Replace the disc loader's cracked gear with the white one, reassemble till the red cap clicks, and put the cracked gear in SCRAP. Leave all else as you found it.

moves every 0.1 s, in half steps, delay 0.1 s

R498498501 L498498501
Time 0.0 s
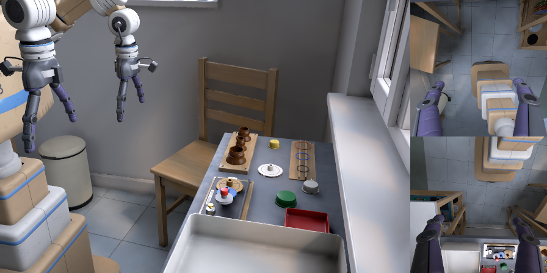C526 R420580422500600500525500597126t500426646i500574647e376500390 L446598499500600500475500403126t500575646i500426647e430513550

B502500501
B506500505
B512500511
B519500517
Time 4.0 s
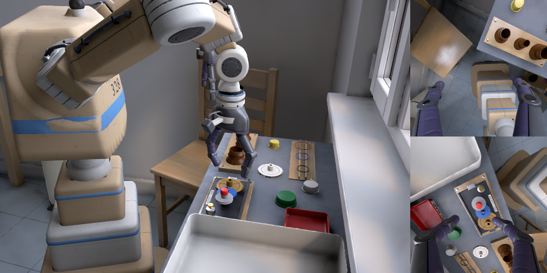C526 R511608431500600500423500564059t500457646i500532647e487516387 L502598538500600500518500402126t500575646i500426647e466513578

R496504500500492500500t500512500i500495500
Rt500512500i500496500
Rt500512500
R498496501t500503499i500492498
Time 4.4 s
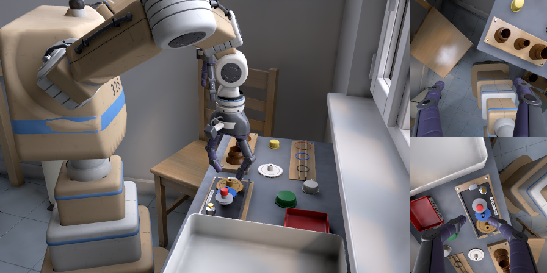C526 R511610430500600500419500559037t500470646i500524647e487517386 L501598538500600500518500402126t500575646i500426647e466513578

Rt500515495i500474490
R498494501t500505499i500493498
R496492502t500515496i500485494
Rt500496503i500515505
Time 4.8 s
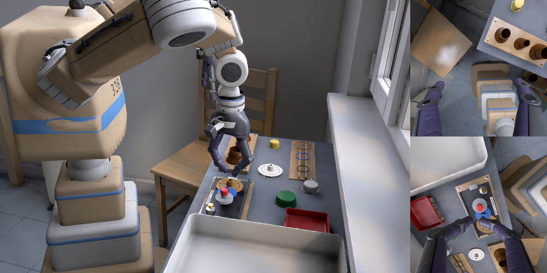C526 R511609430500600500420500559010t500481644i500508642e487517386 L502598538500600500518500402126t500575646i500426647e466513578

hold
hold
hold
R495512498t500497500i500504501
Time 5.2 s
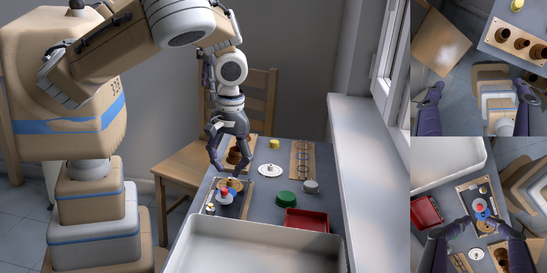C526 R511609430500600500420500560026t500478646i500521646e487517386 L502598538500600500518500402126t500575646i500426647e466513578

R491528496
R490534494i500502500e515536490
R490530494
R492518497
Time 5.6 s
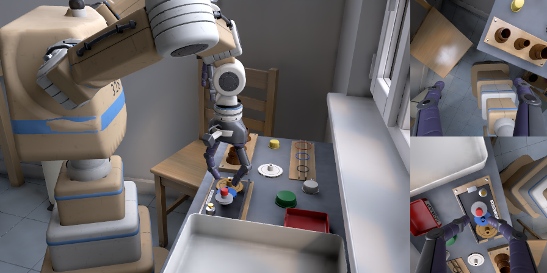C526 R510615429500600500420500559031t500476646i500524647e488521385 L502598538500600500518500402126t500575646i500426647e466513578

hold
hold
hold
R498512501t500503499i500496499
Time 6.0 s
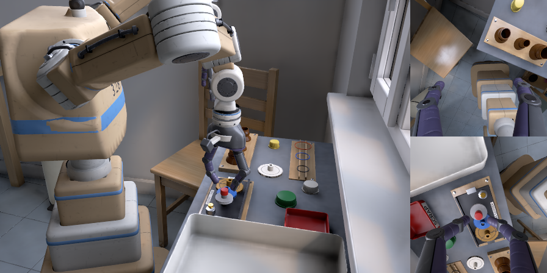C526 R509616429500600500420500560032t500475646i500524647e489523384 L501598538500600500518500402126t500575646i500426647e466513578

R500526500t500509497i500486496
R498528501500502500500t500504499i500494498
R498518501t500510497i500486495
R498508501t500496502i500507503
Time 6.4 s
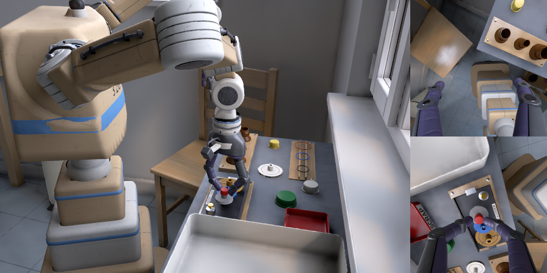C526 R509621429499600500420500560018t500482644i500516644e491526385 L502598538500600500518500402126t500575646i500426647e466513578

Ri500509503
Rt500493503i500510504
Rt500497501i500503501
Rt500505500i500495500
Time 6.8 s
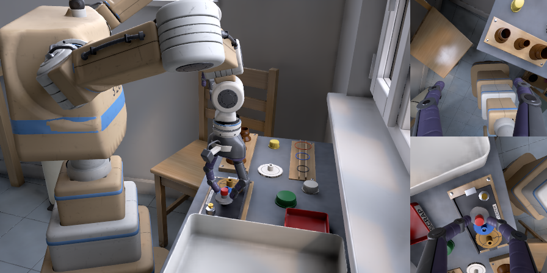C526 R510622429500600500420500560030t500477646i500524647e491527385 L502598538500600500518500402126t500575646i500426647e466513578

Ri500493499
Rt500506499i500493499
Rt500506500i500494500
Rt500505500i500495500
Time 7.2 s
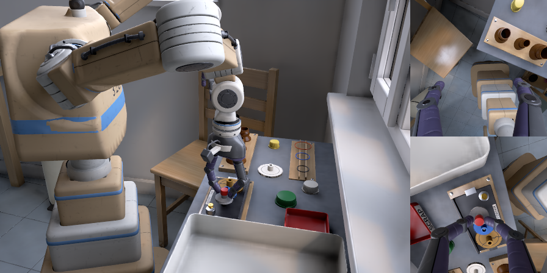C526 R510622429500600500420500560017t500484646i500517647e491527385 L501598538500600500518500402126t500575646i500426647e466513578

Rt500505500i500500499
Rt500514493i500478489
R496498502t500527483i500459473
Rt500536473i500448457
Rt500535475i500450459
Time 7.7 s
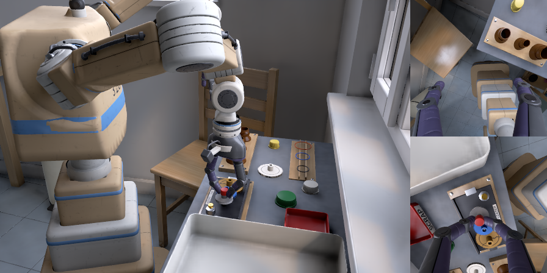C526 R510623429500600500420500560010t500488645i500515646e491527385 L502598538500600500518500402126t500575646i500426647e466513578

hold
Ri500450460
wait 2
R496488502
R496480502
R496474502
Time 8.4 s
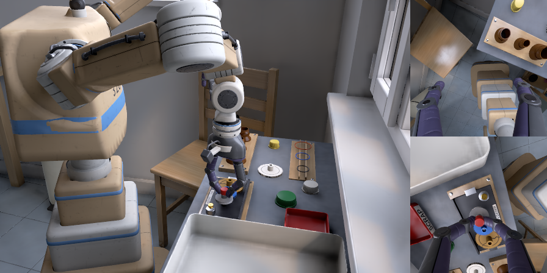C526 R509622429500600500420500560009t500488645i500514645e491527385 L502598538500600500518500402126t500575646i500426647e466513578

R498474501
R498474501
R498474501
R498482501
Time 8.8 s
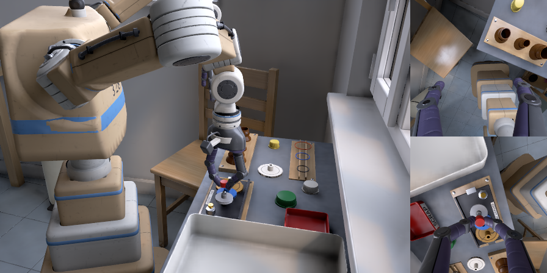C526 R509617429500600500420500560009t500489644i500514646e490524384 L502598538500600500518500402126t500575646i500426647e466513578

hold
hold
hold
R510494493500514500500t500530481i500454467
R523490484500528500500t500525486i500460475
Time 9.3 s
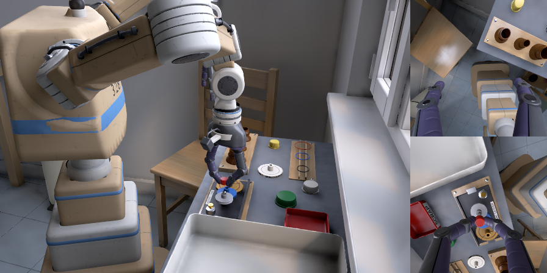C526 R509616429500600500420500560009t500489644i500514646e489523384 L502598538500600500518500402126t500575646i500426647e466513578

R539488476500536500500t500519490i500467482
R547488470499536498500t500517492i500471485
R552498465499536498500t500515493i500473487
R552510465499536498500t500514494i500476489
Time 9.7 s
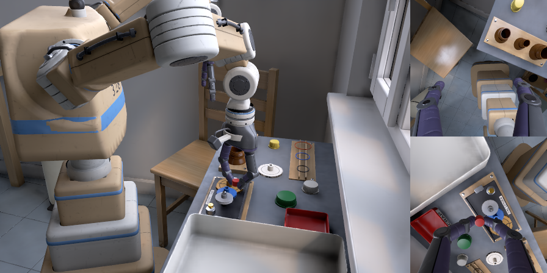C526 R517614424500600500436500577010t500488645i500515646e489524383 L502598538500600500518500402126t500575646i500426647e466513578

R547530470499536498500t500514494i500477490e516518510
R538544477499536498500t500513494i500478490e520526513
R524558486499536498500i500479491e522548505
R513562491499536498500t500512494i500480491e521556501
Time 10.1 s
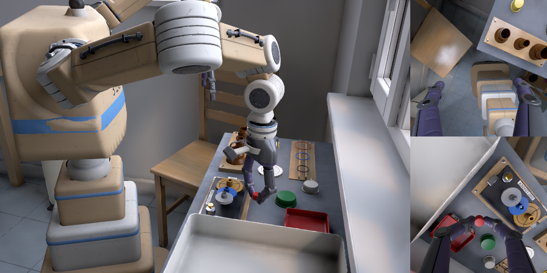C526 R527620418500600500458500591011t500487645i500515646e491528383 L502598538500600500518500402126t500575646i500426647e466512578

R504554496500536500500t500512495
R500542500500534500500
R498526501499522498500i500481492
R496514502t500512495
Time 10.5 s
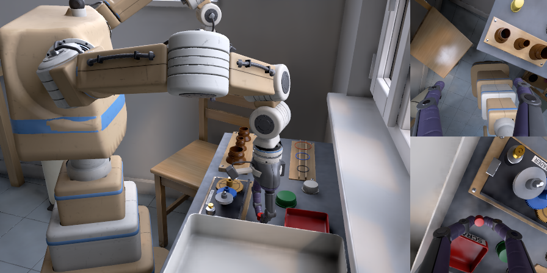C526 R529632416499600500482500598011t500487645i500514646e494537384 L502598538500600500518500402126t500575646i500426647e466513578

R496504502
hold
R498498501
hold
Rt500509496i500486494
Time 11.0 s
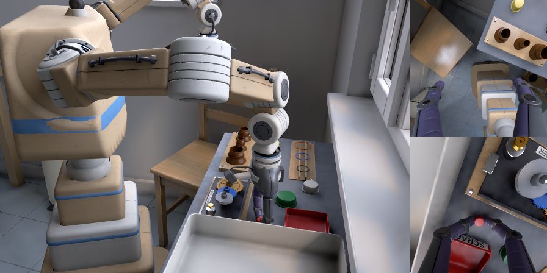C526 R529635416500600500486500599011t500487645i500514646e494539383 L502598538500600500518500402126t500575646i500426647e466513578

R496496502500498500500t500503499i500495499
Rt500499500i500501500
R498496501500496500500t500497500i500503500
Rt500495500i500505500
R498494501t500482500i500517500
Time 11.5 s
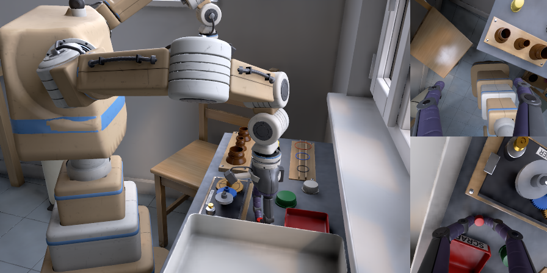C526 R529634416500600500484500599015t500485646i500517647e494539383 L502598538500600500518500402126t500575646i500426647e466513578

R496492502500498500500t500481500i500517500
R496482502500488500500t500487500
R496468502500476500500
R496450504500468500500
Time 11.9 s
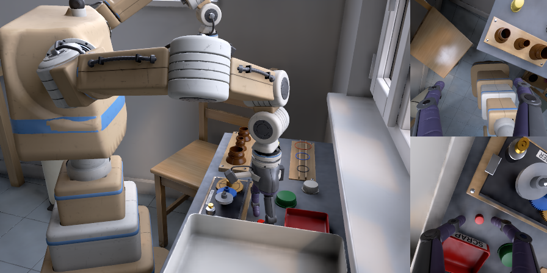C526 R529633416500600500480500598050t500466646i500533647e494538383 L502598538500600500518500402126t500575646i500426647e466513578

R492436506500464500500
R481430512500464500500
R470432517500464500500
R459440525500464500500e486460503
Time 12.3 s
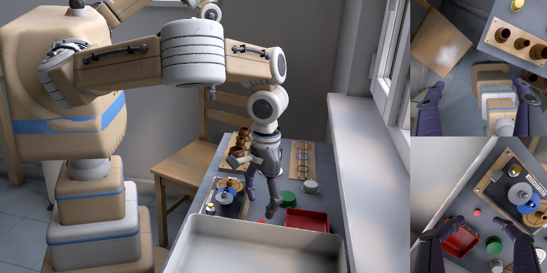C526 R528622417500600500457500590053t500465646i500535647e492532382 L502598538500600500518500402126t500575646i500426647e466513578

R447452533500464500500
R439474539498464501500
R437496540498464501500
R446522536501464502500
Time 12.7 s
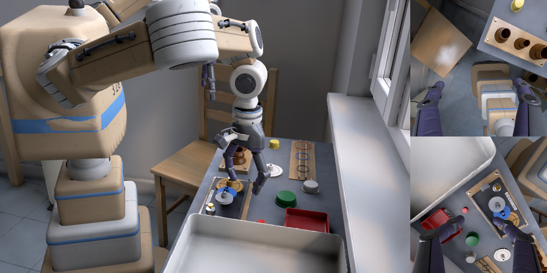C526 R518613423501600500435501576053t500465646i500535647e489525382 L501598538500600500518500402126t500575646i500426647e466512578

R457542526501468502500
R476550514501480502500
R489548505
R496536502
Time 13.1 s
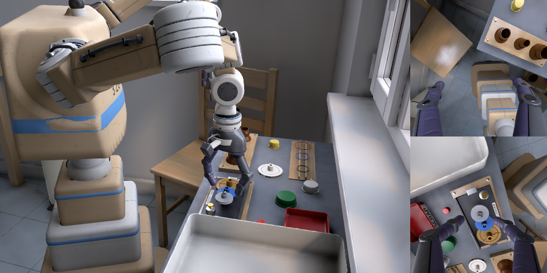C526 R509620429500600500420500560053t500465646i500535647e491528384 L502598538500600500518500402126t500575646i500426647e466513578

R498522501
hold
R498500501
hold
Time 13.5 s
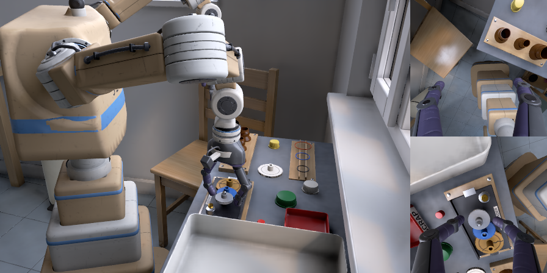C526 R509626429500600500420500560053t500465646i500535647e493532384 L502598538500600500518500402126t500575646i500426647e466512578

hold
Rt500505500i500495500
hold
Rt500505500i500495500
Rt500505500i500495500
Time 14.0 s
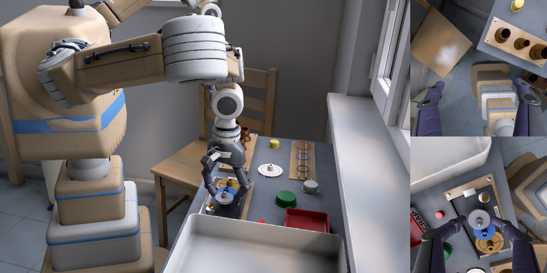C526 R509626429500600500420500560045t500469646i500531647e493532384 L502598538500600500518500402126t500575646i500426647e466512578

Rt500505500i500495500
Rt500505500i500495500
Rt500503499i500495499
Rt500507497i500487496
Rt500512496i500480494
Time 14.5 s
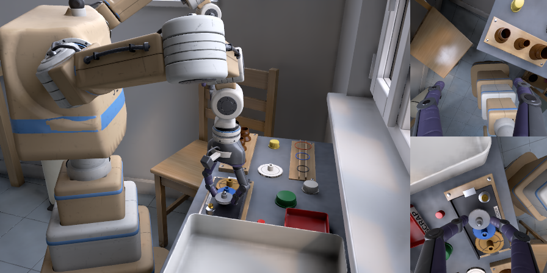C526 R509626429500600500420500560039t500473646i500528647e493532384 L502598538500600500518500402126t500575646i500426647e466512578

Rt500513496i500480494
R496492502i500480494
R496484502t500513496
R498470501
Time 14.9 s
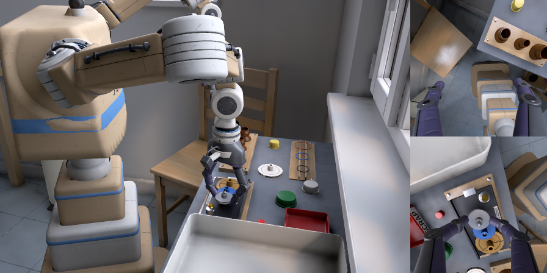C526 R509626429500600500420500560036t500474645i500527646e493531384 L502598538500600500518500402126t500575646i500426647e466512578

R498456501
R504448500500506500500e487468502
R520448499500520500500
R539460498500532500500
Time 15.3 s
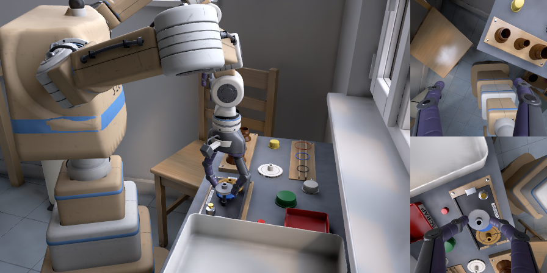C526 R510618429500600500421500562036t500474645i500527646e490527383 L501598538500600500518500402126t500575646i500426647e466512578

R556476497500536500500
R564498495498536501500
R564512495499536498500
R560526495499536498500
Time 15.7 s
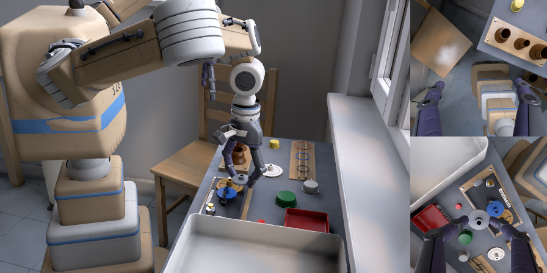C526 R521613428499600500438499579036t500474645i500527646e492525386 L502598538500600500518500402126t500575646i500426647e466513578

R552538497499536498500
R539552498499536498500
R528560497499538498500
R515558499499536498500
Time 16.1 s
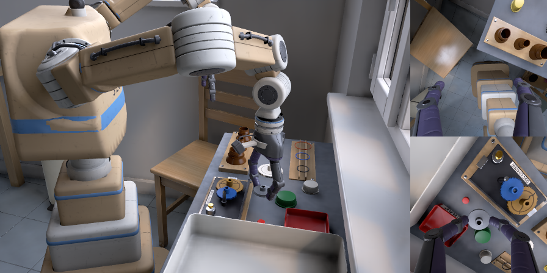C526 R532622427499600500461500592036t500474645i500527646e497531392 L502598538500600500518500402126t500575646i500426647e466512578

R504550500501536497500
R500536500501528497500
R498520501e504510504
R496510502500504500500
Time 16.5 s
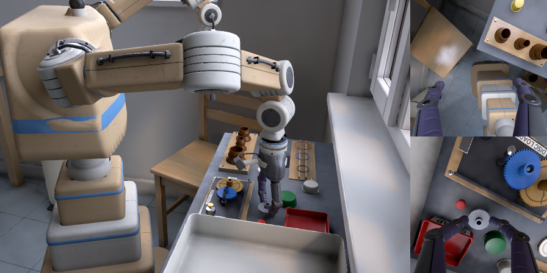C526 R535633426500600500484500599036t500474645i500527646e499539393 L502598538500600500518500402126t500575646i500426647e466512578

hold
hold
hold
R498496501499498498500t500507499i500490498
Rt500499500i500499500
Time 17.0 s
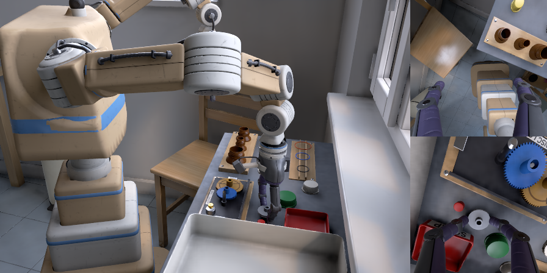C526 R534634426500600500486500599036t500474645i500527646e499539393 L502598538500600500518500402126t500575646i500426647e466512578

R498496501500496500500t500498500i500502500
Rt500496500i500504500
Rt500494500i500507500
R496492502t500494500
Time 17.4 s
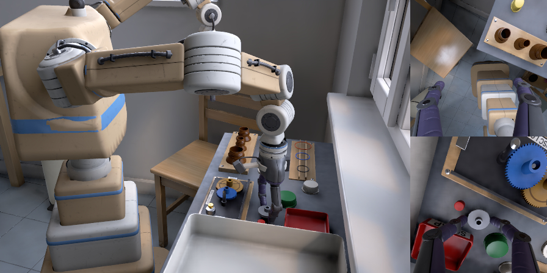C526 R535634426500600500484500599043t500470646i500530647e499539393 L502598538500600500518500402126t500575646i500426647e466512578

R496478502
R497466499
R497472499
hold
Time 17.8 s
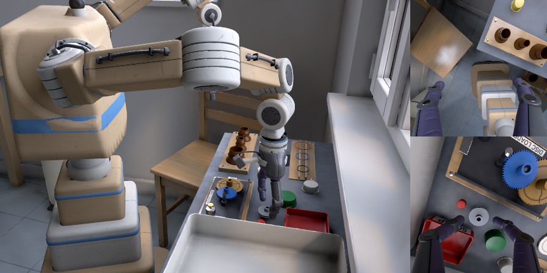C526 R535630426500600500484500599053t500465646i500534647e499537393 L502598538500600500518500402126t500575646i500426647e466512578

hold
hold
hold
R496484502500484500500t500506500i500494500
R493470504500470500500t500512500i500488500
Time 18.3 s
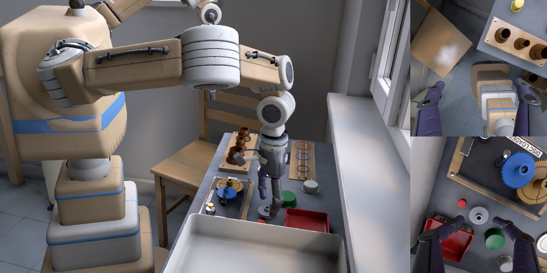C526 R534630426500600500483500599053t500465646i500534647e499536393 L502598538500600500518500402126t500575646i500426647e466512578

R484456508500466500500t500512500i500488500
R470450512500464500500t500504499i500493498
R458454519500464500500t500517494i500474490
R445464523500466500500t500505499i500492498
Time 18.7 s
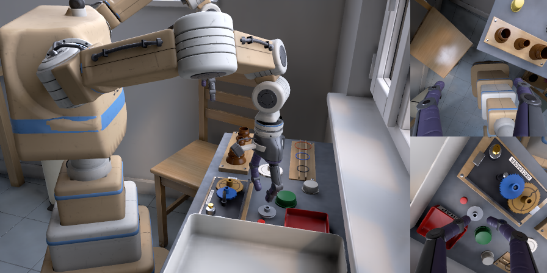C526 R531621428500600500459500591028t500477645i500522645e497532391 L502598538500600500518500402126t500575646i500426647e466512578

R437478527500466500500t500516495i500479492
R436488528498466501500t500493503i500511505e495482503
R436498528498466501500
R437508527500464500500
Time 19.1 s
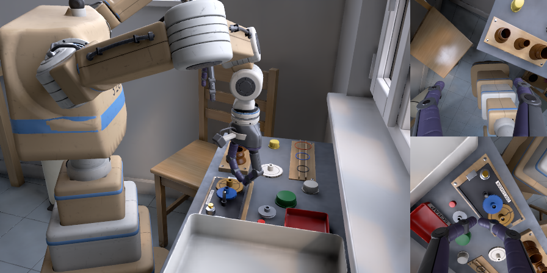C526 R518617433501600500438501578009t500485644i500511643e494527390 L501598538500600500518500402126t500575646i500426647e466513578

R458524519501464502500
R481534507501468502500
R495530503501480502500
R496520502
